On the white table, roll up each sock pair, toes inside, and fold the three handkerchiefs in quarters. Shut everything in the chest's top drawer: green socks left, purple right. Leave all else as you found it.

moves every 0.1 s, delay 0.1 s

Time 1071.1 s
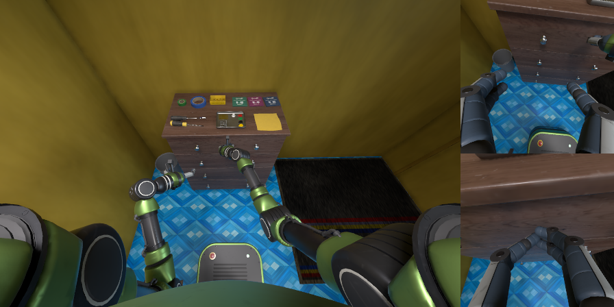C554 R495690407498562579600500503000t500496645i512505646m488504646e544646282 L441663345497569572600500504097t500558646i512444647m488444647e453652228 E500554

R500499497t500497501i500503501m500503501
R501498493t500479503i500519503m500518503
R503498488t500462503i500535503m500541502
R504496481t500460501i500538501m500544500
R506495476t500471498i500526499
R507495472t500483497i500519497m500516497
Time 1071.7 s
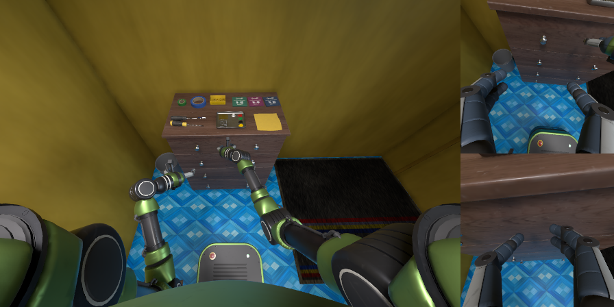C554 R496689403497562579600500503066t500458648i512539649m488543649e545648277 L441663345497569572600500504097t500558646i512444647m488444647e453652228 E500554

R509494471
R510494471
R511493472
R511493472499500500500
R512492472
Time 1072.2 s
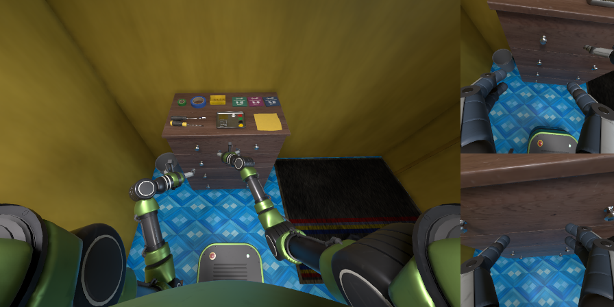C554 R499687392497562579600500503090t500446645i512553647m488553647e549651267 L441663345497569572600500504097t500558646i512444647m488444647e453652228 E500554

R513492473498500499500
R514491473498500500500
R515491474498500500500
R516491474498500500500
R516490475498500500500
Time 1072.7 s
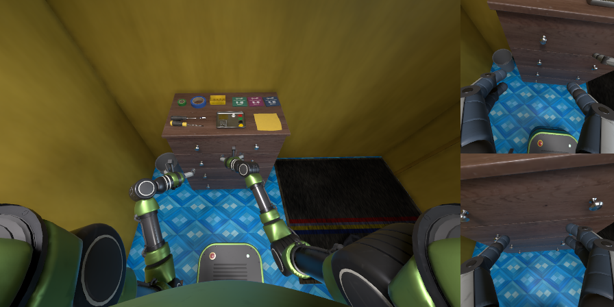C554 R505683380497564577600500503090t500446645i512553646m488553647e553653257 L441663346497569572600500503097t500558646i512444647m488444647e453652228 E500554

R516490476498500500500
R517489476497500500500
R518489477
R519489477497500499500
R519489478
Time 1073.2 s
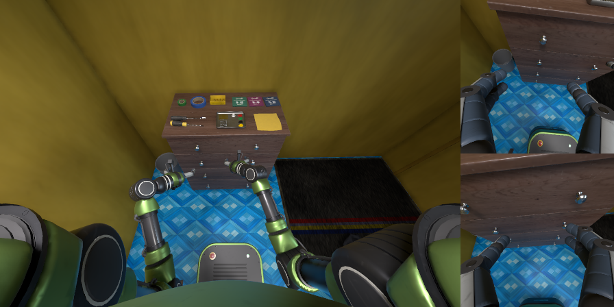C554 R511680372497566575600500503090t500446645i512553646m488553647e557654248 L441663346497569572600500503097t500558646i512444647m488444647e453652228 E500554

R520488479498500500500
R520488480498500500500
R521488480498500500500
R521488481498500500500
R522487481498500500500
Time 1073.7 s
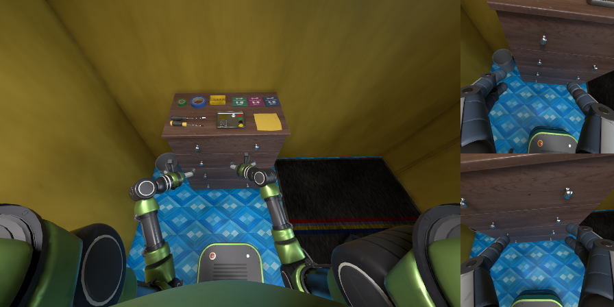C554 R519675364497568573600500504090t500446645i512553646m488553647e558653241 L441663346497569572600500504097t500558646i512444647m488444647e453652228 E500554

R522487482498500500500
R523487482498500500500
R522487483498500500500
R522487485498500499500
R520489487498500499500
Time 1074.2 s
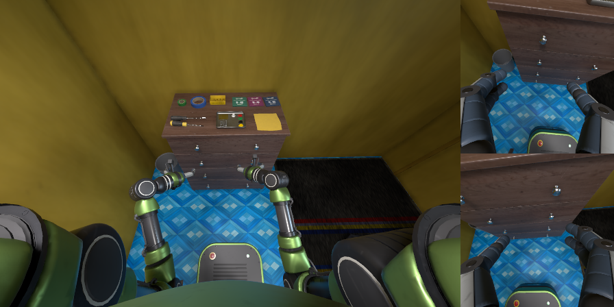C554 R528670357497571571600500504090t500446645i512553646m488553647e558653235 L441663346497569572600500503097t500558646i512444647m488444647e453652228 E500554

R516491490
R511494493
R506496496
hold
hold
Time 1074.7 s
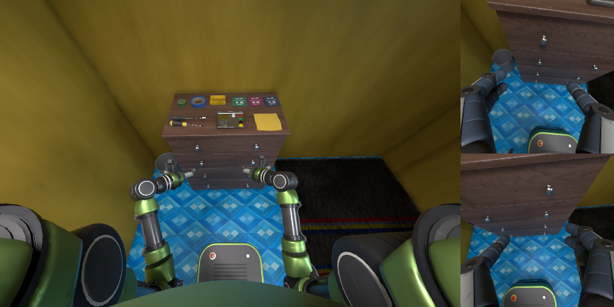C554 R533668354498572570600499504090t500446645i512553646m488553647e558653233 L441663346497569572600500504097t500558646i512444647m488444647e453652228 E500554

hold
hold
hold
hold
hold
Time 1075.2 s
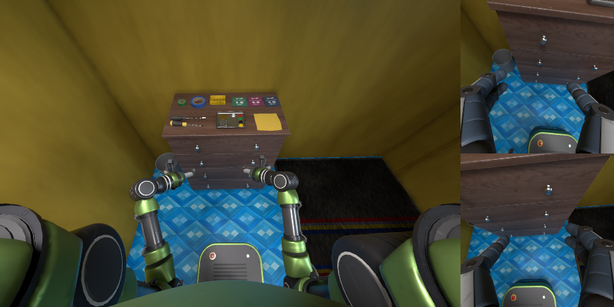C554 R533668354498572570600499504090t500446645i512553646m488553647e558653233 L441663346497569572600500504097t500558646i512444647m488444647e453652228 E500554

hold
hold
hold
hold
hold
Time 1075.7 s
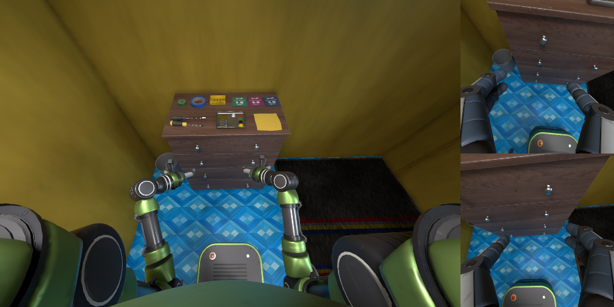C554 R533668354498572570600499504090t500446645i512553646m488553647e558653233 L441663346497569572600500504097t500558646i512444647m488444647e453652228 E500554

done
